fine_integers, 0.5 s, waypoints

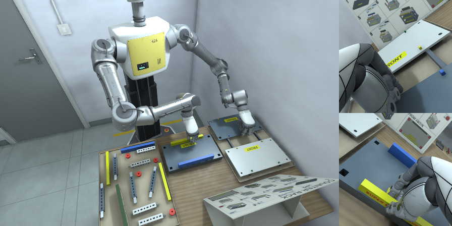R 528 46 56, -4 1 -100, 98 -21 -5, 7, tips 16 38 135, 25 61 136, 6 61 135, -11 47 60. L 652 330 33, 20 -5 -98, -95 24 -21, 0, tips 22 -47 87, 19 -50 134, 7 -47 80, -11 -44 71. Base. Camera 1000 -354 871, -62 34 -71, 50 87 -2
52794,4589,5611,-24206,-19494,478,697,1633,3782,13546,2529,6121,13571,615,6076,13543,-1075,4675,6035,65208,33015,3278,-18446,23711,-2510,0,2241,-4729,8695,1881,-5019,13400,651,-4723,8025,-1082,-4356,7143,0,0,0

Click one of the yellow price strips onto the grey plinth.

52776,4571,5467,-24188,-19499,514,3977,1365,1971,13293,2437,7301,13551,572,7363,13468,-1074,4685,6038,65239,33003,3226,-18441,23711,-2493,0,2290,-4746,8705,1822,-5143,13478,647,-4654,8088,-1083,-4367,7146,8,-10,2
